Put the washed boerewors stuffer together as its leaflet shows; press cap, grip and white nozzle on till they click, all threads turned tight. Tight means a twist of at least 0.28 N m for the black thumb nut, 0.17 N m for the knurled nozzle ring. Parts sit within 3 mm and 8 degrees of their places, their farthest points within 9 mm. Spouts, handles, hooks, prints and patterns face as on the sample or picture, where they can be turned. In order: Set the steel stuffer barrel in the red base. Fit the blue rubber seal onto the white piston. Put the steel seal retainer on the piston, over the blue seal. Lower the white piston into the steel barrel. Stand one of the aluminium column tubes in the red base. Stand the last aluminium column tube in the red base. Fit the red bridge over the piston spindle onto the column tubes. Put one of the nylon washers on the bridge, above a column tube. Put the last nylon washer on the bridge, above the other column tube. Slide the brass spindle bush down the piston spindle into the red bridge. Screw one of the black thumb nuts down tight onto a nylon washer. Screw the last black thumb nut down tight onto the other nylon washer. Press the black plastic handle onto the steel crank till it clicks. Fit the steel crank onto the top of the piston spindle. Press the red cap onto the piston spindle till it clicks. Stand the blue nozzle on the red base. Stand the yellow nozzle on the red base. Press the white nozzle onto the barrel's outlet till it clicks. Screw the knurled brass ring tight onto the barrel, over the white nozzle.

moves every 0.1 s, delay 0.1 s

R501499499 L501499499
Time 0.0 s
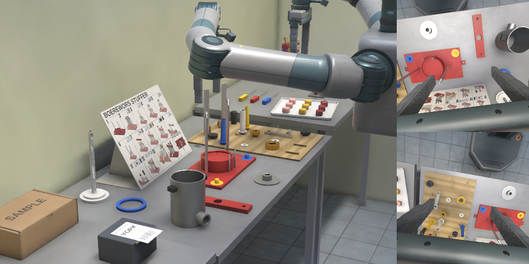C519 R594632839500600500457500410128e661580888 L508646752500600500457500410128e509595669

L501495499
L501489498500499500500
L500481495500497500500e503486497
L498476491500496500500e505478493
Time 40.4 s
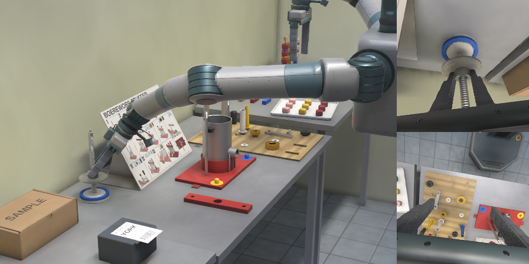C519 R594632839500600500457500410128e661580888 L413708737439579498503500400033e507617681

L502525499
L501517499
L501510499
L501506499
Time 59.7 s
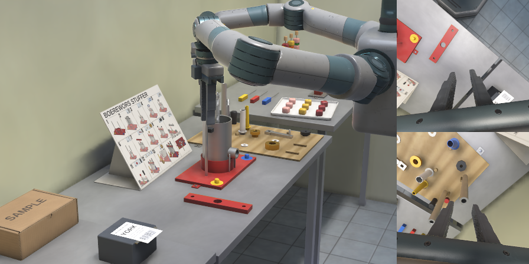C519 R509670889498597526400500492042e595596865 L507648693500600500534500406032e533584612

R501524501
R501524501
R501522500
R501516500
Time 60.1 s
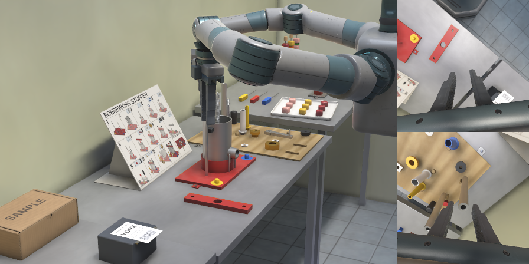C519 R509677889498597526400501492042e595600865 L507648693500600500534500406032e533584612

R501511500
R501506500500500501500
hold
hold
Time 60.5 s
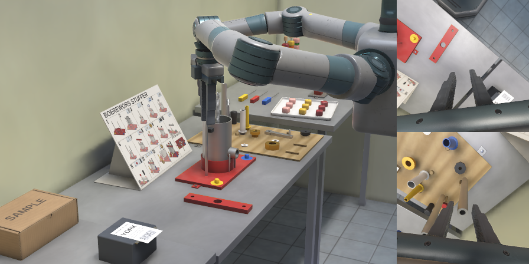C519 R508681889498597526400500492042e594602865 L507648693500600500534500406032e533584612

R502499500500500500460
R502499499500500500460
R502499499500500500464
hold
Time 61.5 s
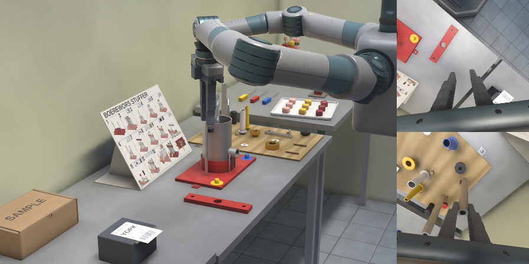C519 R508680889498597526400500492021e595602865 L507648693500600500534500406032e533584612

R502444488
R502438480
R501440469
R500444459
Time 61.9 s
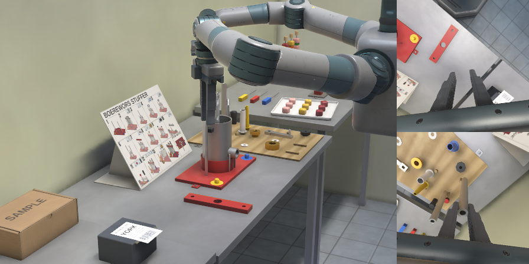C519 R509664886498597526400500492021e596593864 L507648693500600500534500406032e533584612

R501453450500501500500
R501459445
R501464441e491475481
R501466439
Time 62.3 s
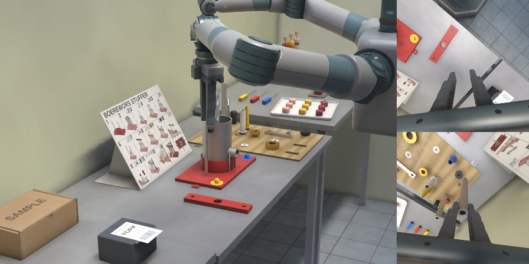C519 R508648871498596526400500493021e595583861 L507648693500600500534500406032e533584612

R501467438
R501468437
R501467438
R501468438
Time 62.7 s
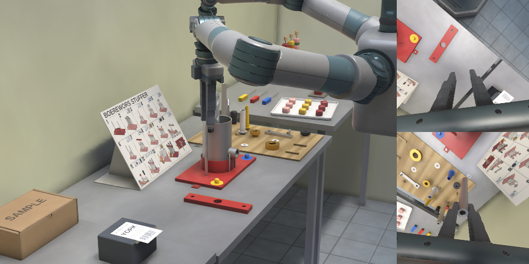C519 R508637851498596526400500493021e592575854 L507648693500600500534500406032e533584612

R501467439500501500500
R501468438
R501468438
R502468438e485480460
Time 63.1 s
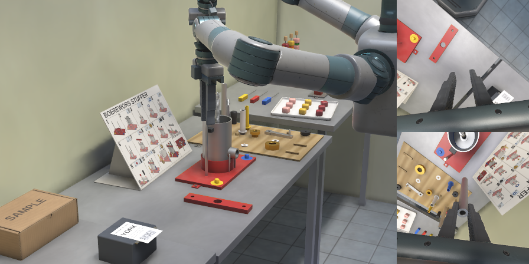C519 R507627830498596526400500494021e588568845 L507648693500600500534500406032e533584612

R501468439e486480458
R501467439
R501467438
R501469438e490478448
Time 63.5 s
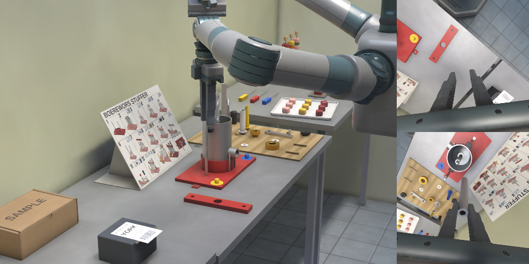C519 R507616809499596526400500494021e584561831 L507648693500600500534500406032e533584612

R502471440500501500500e492478446
R502476443e492483448
R502487451
R501501461
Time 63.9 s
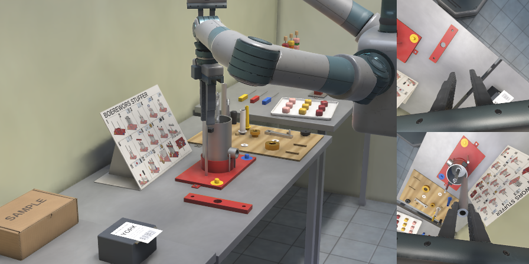C519 R507607789499596526400500495021e581554815 L507648693500600500534500406032e533584612

R501518474
R501530484
R502532492
R503525496
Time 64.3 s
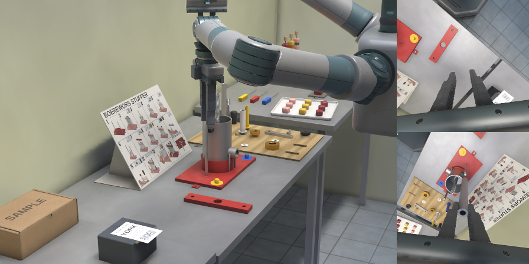C519 R507611778499596527400500495021e578555808 L507648693500600500534500406032e533584613

R503514498 L502498500
R502506500
hold
hold
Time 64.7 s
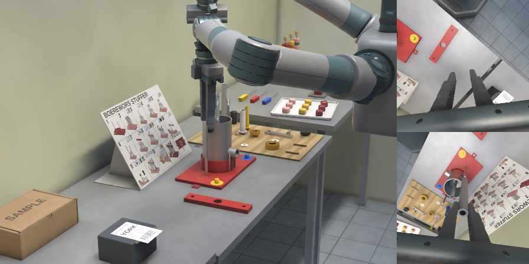C519 R507618777499596526400500495021e577558810 L507648693500600500534500406032e533584613

hold
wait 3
R503498501
hold
R502498501
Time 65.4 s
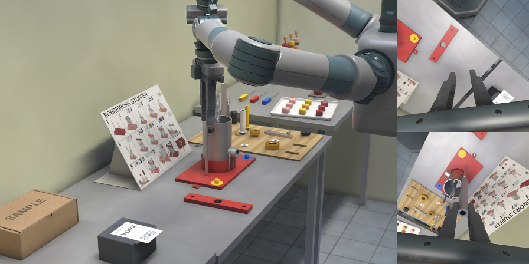C519 R507618777499596526400500495021e577558810 L507648693500600500534500406032e533584613

hold
hold
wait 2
R502500501
R502502500
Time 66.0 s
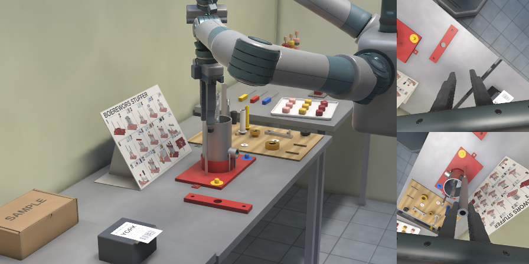C519 R507618777499596526400500495021e577558810 L507648693500600500534500406032e533584613

R502504500
R502505500
R502506500
R502506501
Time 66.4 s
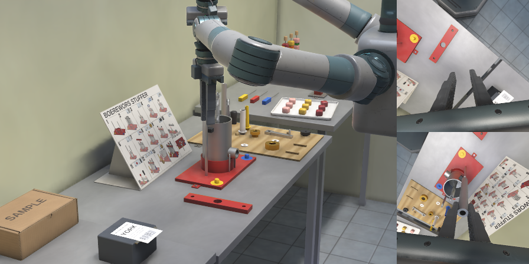C519 R507619777499596526400500495021e577558810 L507648693500600500534500406032e533584613

R502506501
R502506501
R502506500
R502505500
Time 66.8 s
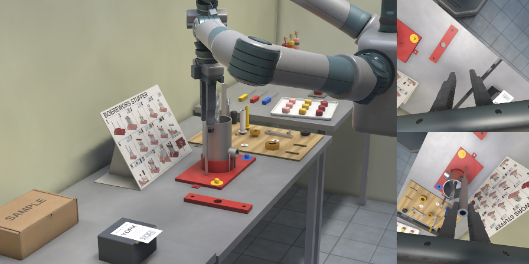C519 R507622777499596526400500495021e576559811 L507648693500600500534500406032e533584613

R502504500
R502502501
R502501501
hold
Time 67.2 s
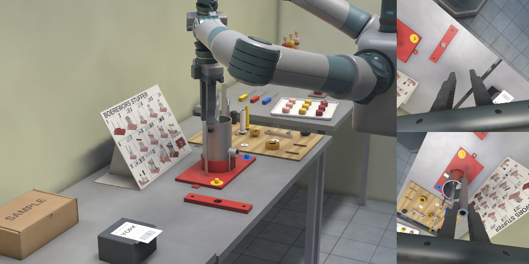C519 R507624777499596526400500495021e576560811 L507648693500600500534500406032e533584613

hold
hold
R502505500
R502512500
R502522500
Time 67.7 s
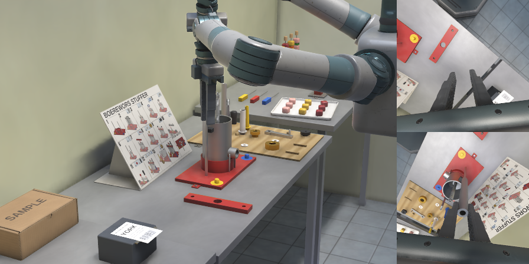C519 R507625777499596526400500495021e576560812 L507648693500600500534500406032e533584613

R502529501
R502534501e493515503
R502536501
R502535500
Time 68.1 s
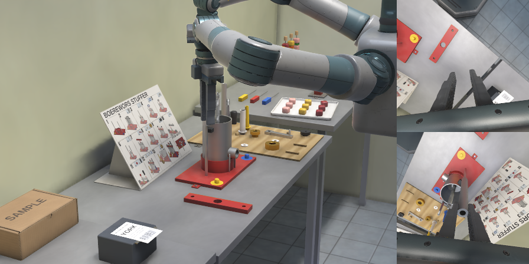C519 R507635777499597526400500495021e574564814 L507648693500600500534500406032e533584613

R502536500
R502536500
R502536501
R502536501
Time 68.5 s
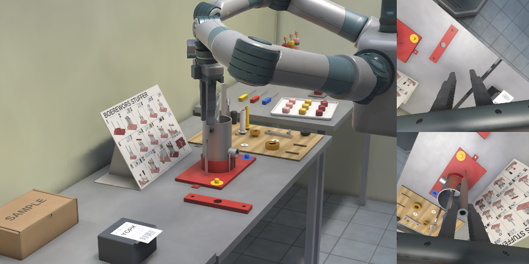C519 R507647777499596526400500495021e572569815 L507648693500600500534500406032e533584613

R502536501
R502536500
R502536500
R502536500
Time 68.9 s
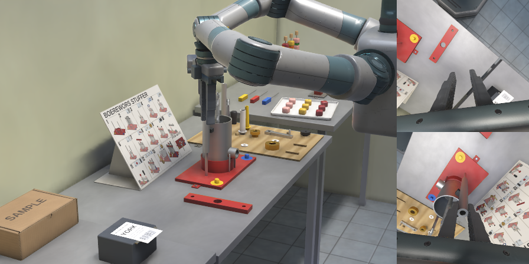C519 R507660777499596526400500495021e570576816 L507648693500600500534500406032e533584613

R502536500
R502536501
R502535501
R502528501e495517498
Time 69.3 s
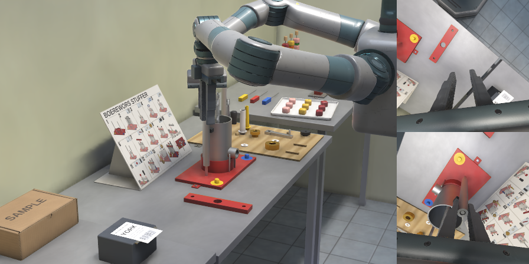C519 R507672777499596526400500495021e567583817 L507648693500600500534500406032e533584613

R502521500e496512496
R502513500
R502507500
R501503501
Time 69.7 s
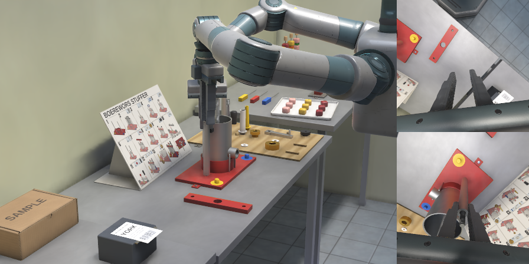C519 R507680777499596526400500495021e566587816 L507648693500600500534500406032e533584612

hold
hold
hold
R502499500500500500512
hold
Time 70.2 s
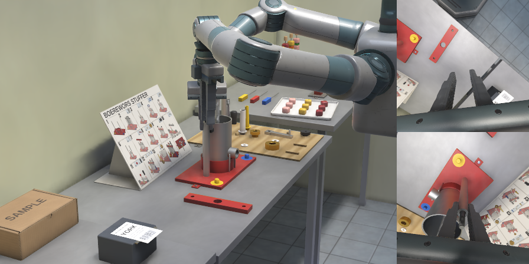C519 R507680777499596526400500495021e566588816 L507648693500600500534500406032e533584613

hold
hold
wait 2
R501493501
R501484501
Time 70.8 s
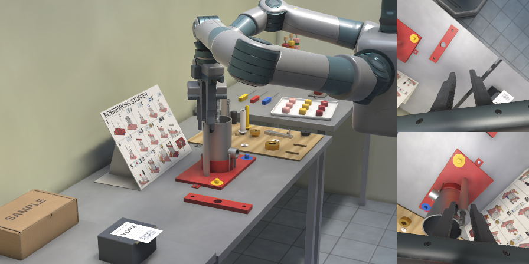C519 R507680777499596526400500495033e566588816 L507648693500600500534500406032e533584613

R502468502
R502454504
R503443510
R504438518500500500509
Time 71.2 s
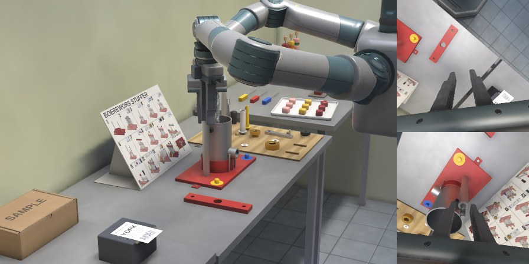C519 R507672777499596526400500495033e567583817 L507648693500600500534500406032e533584613

R507440531
R508447543
R510459554e525478535
R511471562500499500500
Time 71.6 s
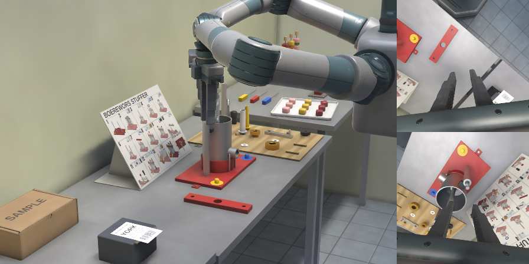C519 R508653786499597526400500495042e573573823 L507648693500600500534500406032e533584613

R512482567
R512490570
R512496571
R512498571
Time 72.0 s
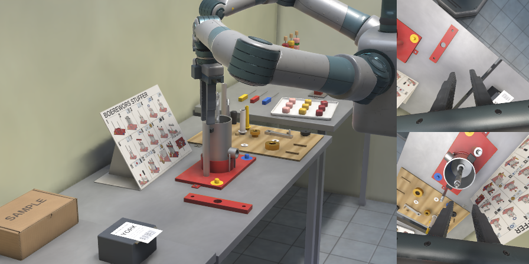C519 R512645807498597526400500494042e583569838 L507648693500600500534500406032e533584612

R513499571e527505538
R513499571e527505535
R513499571e527506533
R512499571e526509531
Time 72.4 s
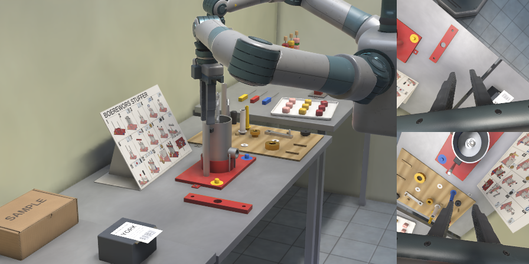C519 R515645831499597526400500494042e592570851 L507648693500600500534500406032e533584612

R512499571500499500500e525510529
R512499571e524510526
R512499571
R513499571
